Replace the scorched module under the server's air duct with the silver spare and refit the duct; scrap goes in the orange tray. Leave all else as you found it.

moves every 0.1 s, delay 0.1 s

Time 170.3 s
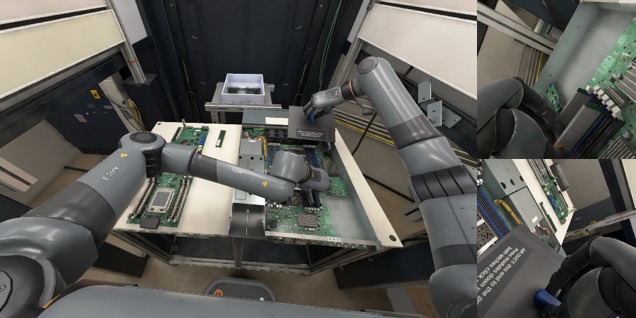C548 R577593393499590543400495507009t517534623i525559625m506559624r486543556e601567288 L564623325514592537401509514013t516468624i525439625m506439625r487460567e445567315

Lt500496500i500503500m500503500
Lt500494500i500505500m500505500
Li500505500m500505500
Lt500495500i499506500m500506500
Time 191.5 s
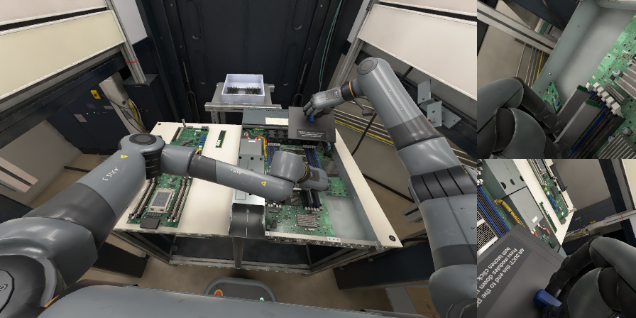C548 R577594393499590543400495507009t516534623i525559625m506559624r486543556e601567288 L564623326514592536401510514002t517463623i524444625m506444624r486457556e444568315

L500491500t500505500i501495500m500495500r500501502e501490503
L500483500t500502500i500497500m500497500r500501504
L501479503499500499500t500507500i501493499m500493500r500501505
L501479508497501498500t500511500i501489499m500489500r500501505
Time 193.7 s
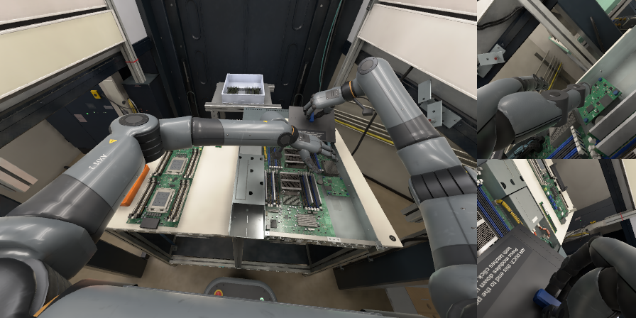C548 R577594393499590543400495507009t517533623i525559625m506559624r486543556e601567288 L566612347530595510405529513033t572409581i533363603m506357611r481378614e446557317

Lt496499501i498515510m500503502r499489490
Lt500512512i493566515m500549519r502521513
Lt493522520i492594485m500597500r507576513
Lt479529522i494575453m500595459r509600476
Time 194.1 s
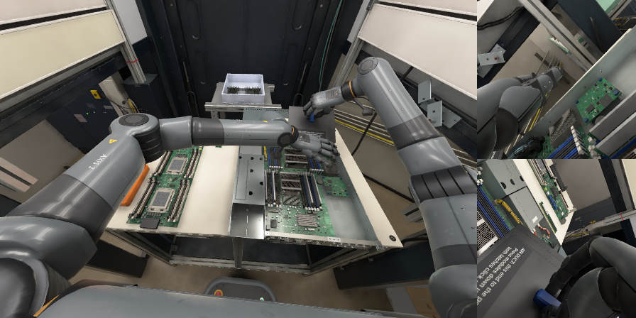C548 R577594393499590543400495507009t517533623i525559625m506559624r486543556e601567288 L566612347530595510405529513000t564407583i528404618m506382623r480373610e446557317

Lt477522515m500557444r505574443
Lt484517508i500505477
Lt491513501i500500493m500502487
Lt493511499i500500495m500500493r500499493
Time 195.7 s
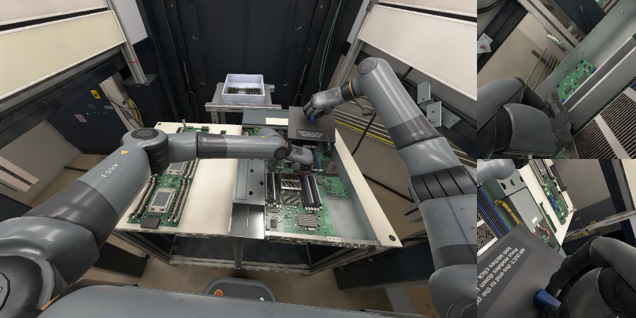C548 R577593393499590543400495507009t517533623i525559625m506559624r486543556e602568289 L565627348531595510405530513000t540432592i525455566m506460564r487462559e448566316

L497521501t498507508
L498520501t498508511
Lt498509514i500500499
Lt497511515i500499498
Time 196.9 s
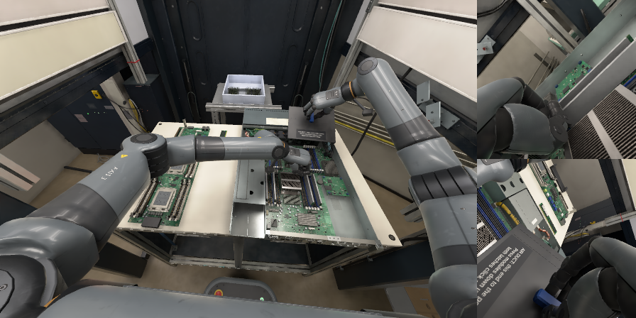C548 R578593393499590543400495507009t517533623i525559625m506559624r486543556e603568290 L565628348534594508406533513000t538429593i526450564m506460564r487462559e448569316

Lt496524524i500500496
L501525503t495526525
Rt500513496 L501523503t495527525
L501524503t494527525
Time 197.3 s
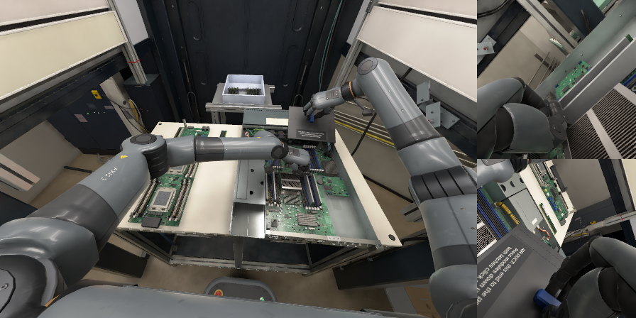C548 R578593393499590543400495507009t517533623i525559625m506559624r486543556e603568290 L565628348534594508407533513000t538429597i526449564m506460564r487462559e448569316

Lt494529524
hold
Lt494533523
L501527504t494530520
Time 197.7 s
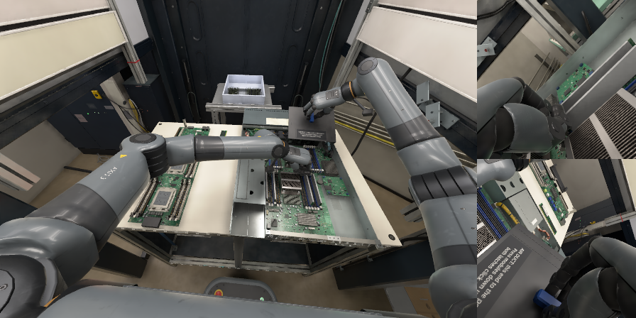C548 R578593393499590543400495507009t516533623i525559625m506559624r486543556e603568290 L565627348534594508407533513000t538430601i526449564m506460564r487462559e447568317

L503518504t494531519
L505508504t494531518e507490503
L506496505t495524515e506484504
L504486504t496523512e503482504
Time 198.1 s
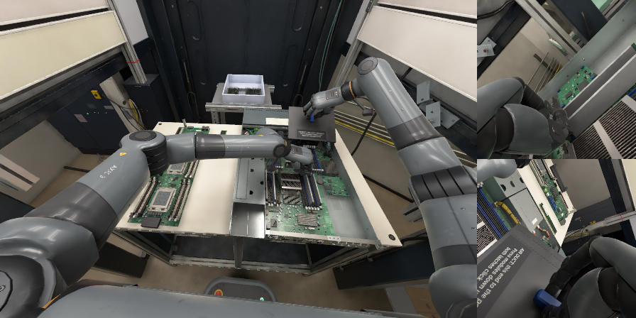C548 R577593393499590543400495507009t516533623i525559625m506559624r486543556e602567289 L566624347532594508406531513000t535440609i525451562m506460564r487462559e448564317

R499501502 L501476495t495517507i500500498
L497470484t496508501i500501499
R497498499 L495480468t505488490i500502500
L496494454t507483488
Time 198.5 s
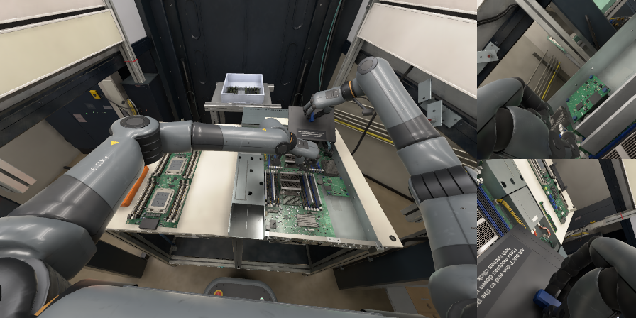C548 R577593393499590543400495507009t516533623i525559625m506559624r486543556e601567288 L565614342530595510405529513000t530457617i525452561m506460564r487462559e443555317

L496501449t507485489i500502501
R501501500 L496503452t503490492
R501501499 L498510463t501494495i500502501
R501500499 L498517476t500496497i500502501
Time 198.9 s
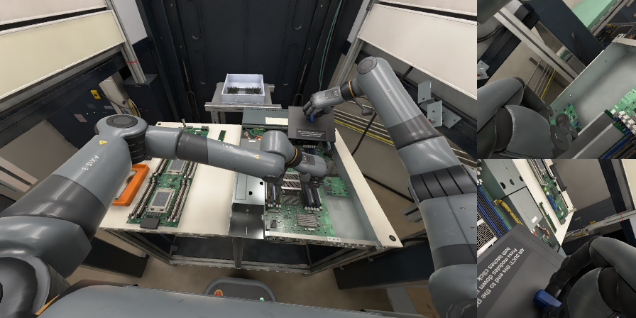C548 R577594393499590543400495507009t516533623i525559625m506559624r486543556e601567288 L563615321530595510405529513000t538440604i525454562m506460564r487462559e437562316

L499521488i500502501
L500521497t499498499i500501500
L499517500t499498499i500501501
L497514500
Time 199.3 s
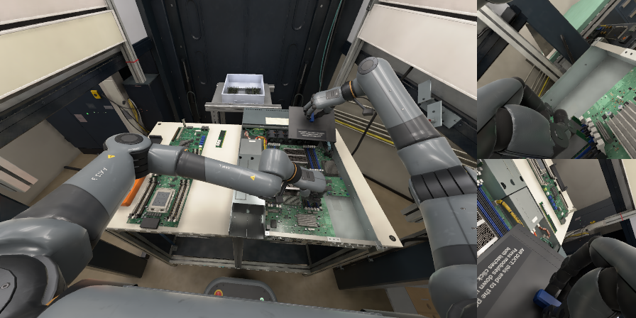C548 R577594393499590543400495507009t516533623i525559625m506559624r486543556e601567288 L563623316530595510405529513000t538437603i525456562m506460564r487462559e437570314

L497512500
L497512500
L497515501
L497519501
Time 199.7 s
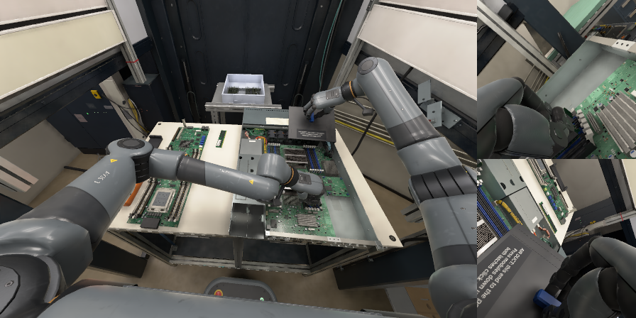C548 R578593393499590543400495507009t516533623i525559625m506559624r486543556e602567289 L562626317532594510406530514000t537434599i525456562m506460564r487462559e437571314

L496521500
L496524500i500501500
Rt502514496 L497523500t500504507
Lt500505508
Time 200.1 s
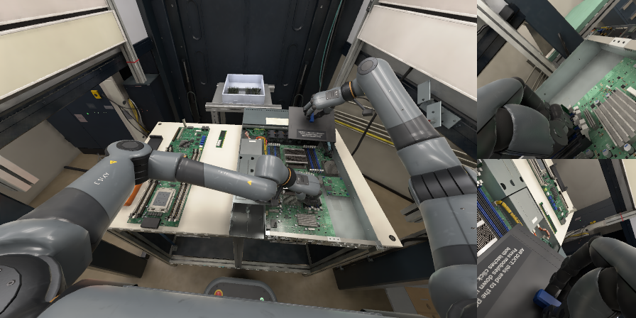C548 R578593393499590543400495507009t516533623i525559625m506559624r486543556e602568289 L562627317533594509406532513000t537432596i525454562m506460564r487462559e436572314

Lt500506509
Lt499507510i500502500
L499519500
L501510500t499508511i500502499
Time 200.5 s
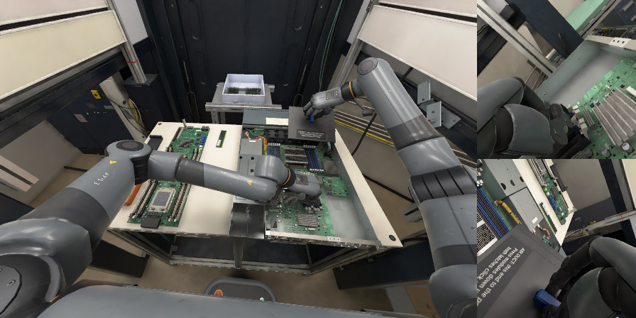C548 R578593393499590543400495507009t517533623i525559625m506559624r486543556e602568289 L562627317533594508406532513000t537432597i525454562m506460564r487462559e436572314

L503499500t499509512
L505486500t499510512
L503474501i500501499
L492465503503500500500t500501501
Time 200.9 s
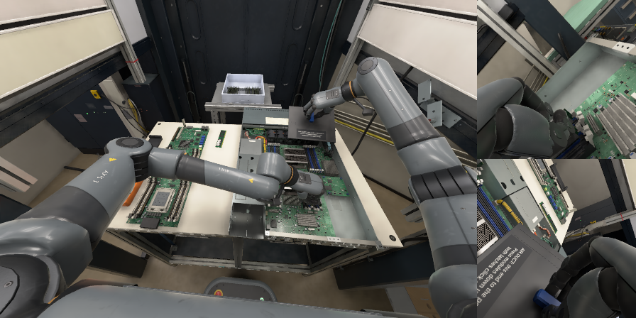C548 R577594393499590543400495507009t517533623i525559625m506559624r486543556e601567288 L562622316530595509405529513000t537441609i525456561m506460564r487462559e436567314

R498498499 L478466504504500501500t501495495
L464475507505499501500t501494494
L455484509506499501500t501495496i500501500
L452487510506500502500e458474488
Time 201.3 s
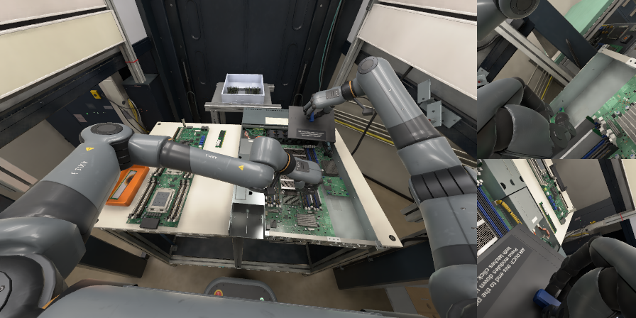C548 R577593393499590543400495507009t517533623i525559625m506559624r486543556e601567288 L551610319529594516405527514000t537438606i525455561m506460564r487462559e422558313

L451487510506500502500t500498500e458470484
R501500499 L452488510506499502500t500498499i500501500
L452488510505499502500
L451488510505500502500t500497498i500501500
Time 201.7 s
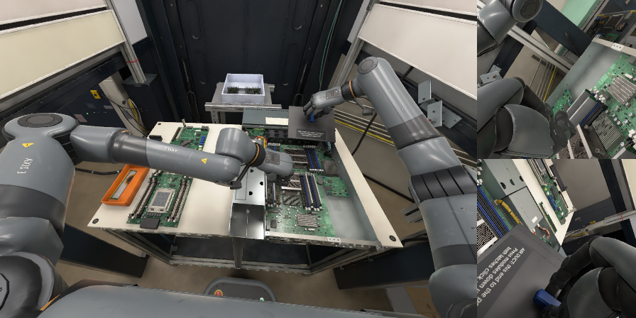C548 R577594393499590543400495507009t517533623i525559625m506559624r486543556e602567288 L530604324527593525404524515000t538438606i525456561m506460564r487462559e404547304

L451488510506500502500
L454488510506499502500
L458489509505499502500t499497498i500501500
L468492507503500501500
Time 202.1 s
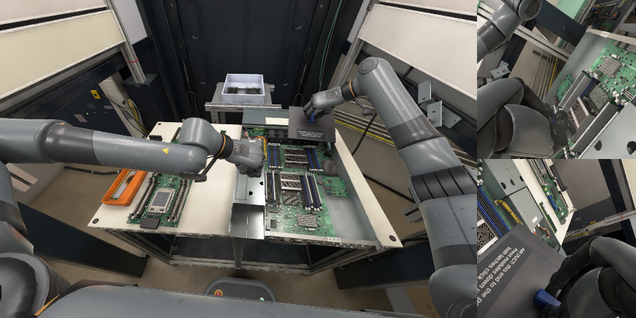C548 R577593393499590543400495507009t517533623i525559625m506559624r486543556e602567288 L509599329525591533404521516000t538438606i525456561m506460564r487462559e391535290

R500500500 L479495505502500501500
L490497503
hold
L500500500
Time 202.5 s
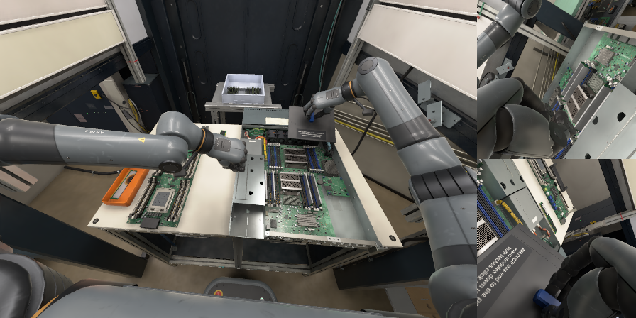C548 R577594393499590543400495507009t517533623i525559625m506559624r486543556e602567288 L501597331524590536403519517000t537438606i525456561m506460564r487462559e388532285

hold
Lt500499500i500503502
Lt499505506i499508512m500501504r500501501
Lt498524517i499502539m500499523r501503514
Lt489546519i501473559m500473552r500490545
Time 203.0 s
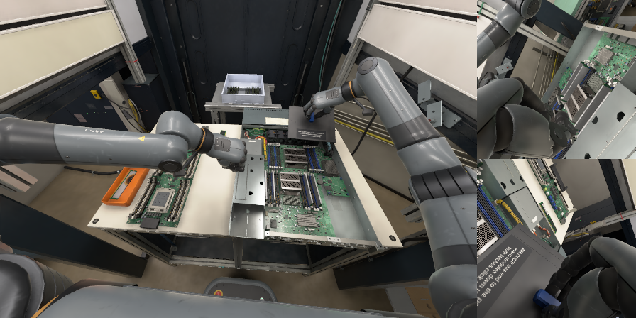C548 R577594393499590543400495507009t517533623i525559625m506559624r486543556e602567288 L501597331524590536403519517000t538443611i524461566m506460567r487463560e388532285

Lt484555509i505436552m500441554r497452560
Lt483548499i505436525m500442534r495436546
Lt488531495i504460501m500462509r495441517
Lm500480500
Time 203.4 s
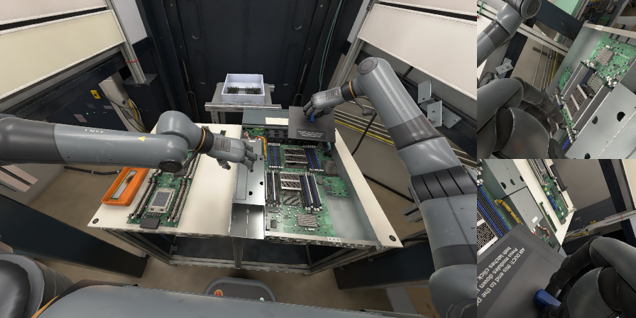C548 R577594393499590543400495507009t517533623i525559625m506559624r486543556e601567288 L501597331524590536403519517082t522503624i528402624m506407625r484414624e388532285

Lr499487497
Li500499500
Lt500501500i500499501
Lt500501500r500499500
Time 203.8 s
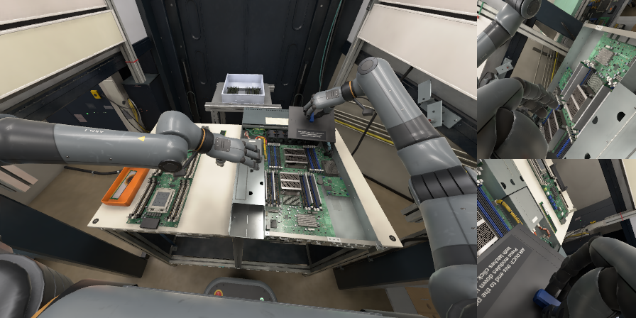C548 R577594393499590543400495507009t517533623i525559625m506559624r486543556e602567288 L501597331524590536403519517096t517512622i529395622m506393625r482394621e388532285

hold
hold
hold
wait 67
R496500491498500500500
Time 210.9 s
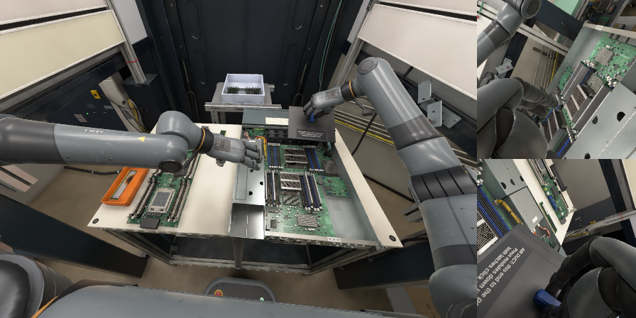C548 R577594393499590543400495507009t517533623i525559625m506559624r486543556e602567288 L501597331524590536403519517096t517513622i529394623m506393625r482393621e388532285

R490502480496500500500
R486503470494500500500
R482503463492499501500
R480504460490499501500
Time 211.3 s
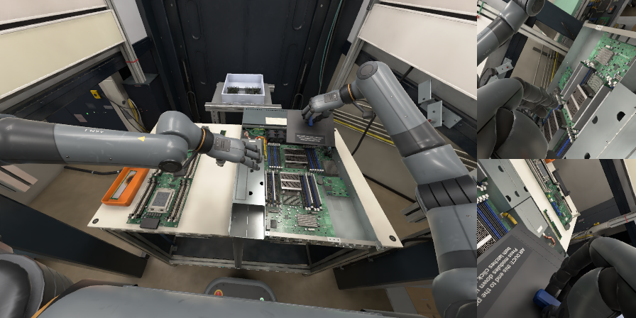C548 R572595383499593536400496508009t517533623i525559625m506559624r486543556e607571281 L501597331524590536403519517096t517513622i529394623m506393625r482393621e388532285

R480505459489499501500
R479505458490499501500e514503481
R479505458490500501500 Le501496500
R479505458489500500500
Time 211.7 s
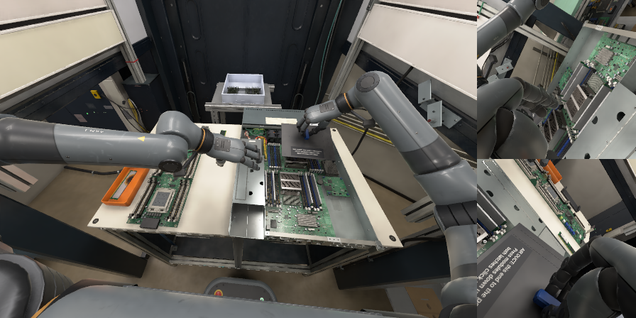C548 R564597366497597524400496507009t517533623i525559625m506559624r486543556e612573274 L501597331524590536403519517096t517513622i529394623m506393625r482393621e388532285

R479505458489499501500
R479506458490499501500
R480506460490499501500
R483508466491499501500
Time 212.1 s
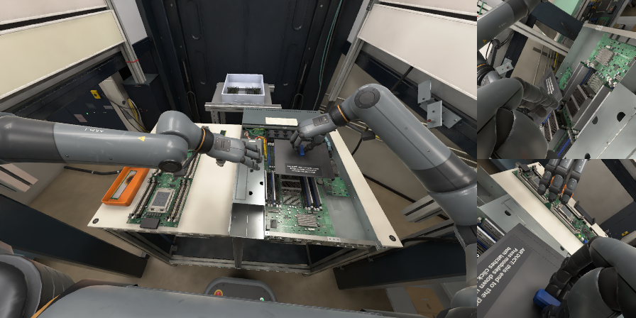C548 R554600345497600508400496507009t517533623i525559625m506559624r486543556e617575265 L501597331524590536403519517096t517513622i529394623m506393625r482393621e388531285

R487511473493500501500
R491515482495500500500
R495516490
R498516496
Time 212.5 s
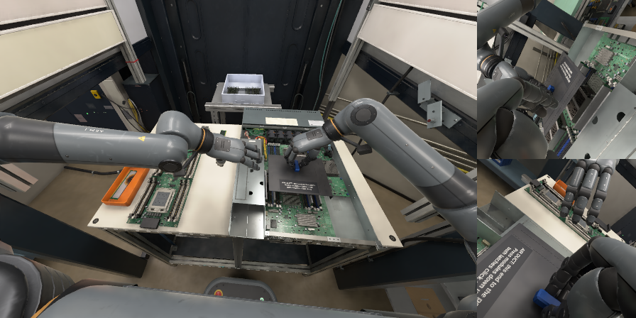C548 R549605334496600499400497507009t517533623i525559625m506559624r486543556e618577261 L501597331524590536403519517096t517513622i529394623m506393625r482393621e388531285

R499514499499500501500
R500509500
hold
hold
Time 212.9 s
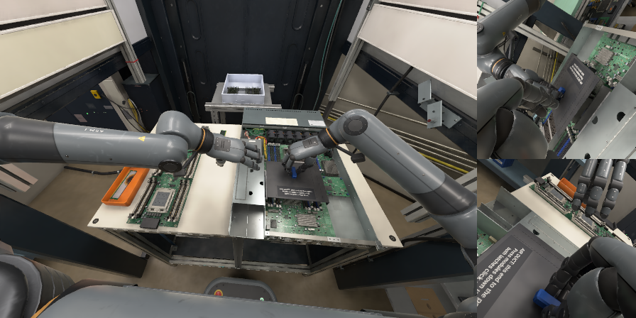C548 R548610334496600498400496507009t517533623i525559625m506559624r486543556e617579260 L501597331524590536403519517096t517513622i529394623m506393625r482393621e388531285

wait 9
Rt500514495i500493497m500494497
hold
hold
hold
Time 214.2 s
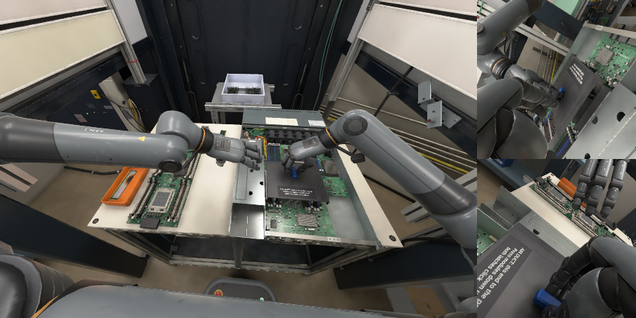C548 R548610334496600498400496507009t516533623i525559624m506559624r486543556e617579260 L501597331524590536403519517096t517513622i529394623m506393625r482393621e388531285

hold
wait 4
Rt502514496i500493498m500494498
hold
R499502499500500499500
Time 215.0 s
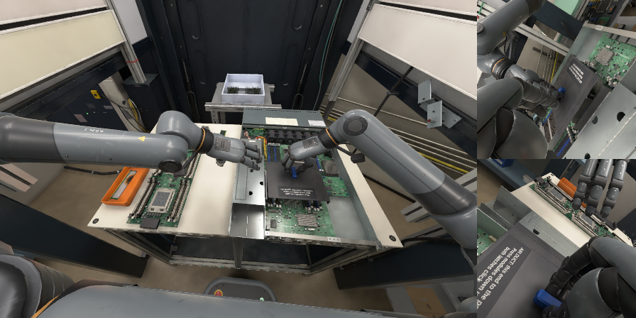C548 R548610334496600498400496507009t516534623i525559624m506559624r486543556e617579260 L501597331524590536403519517096t517513622i529394623m506393625r482393621e388531285

R499507499
R500510499
R500511499
R500510500
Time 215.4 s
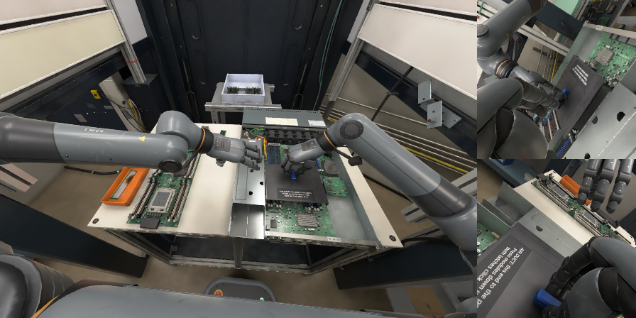C548 R548614333496600498400497507009t516534623i525559625m506559624r486543556e617580260 L501597331524590536403519517096t517513622i529394623m506393625r482393621e388531285

R500509500
R500508500500500499500
R500506500
R500505500
